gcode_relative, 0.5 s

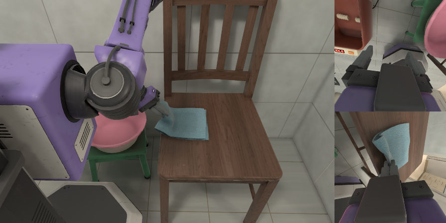R 365 -335 513, -1 -68 -73, -1 -73 68, 6. L 380 222 487, 0 0 -100, 0 -100 0, 94. Camera -296 -363 1154, 72 2 -69, 2 -100 -1

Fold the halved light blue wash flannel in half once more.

T1 G91 G1 X-0.4 Y-44.5 Z21.0 A20.1 B-0.4 C-0.2 S0.0
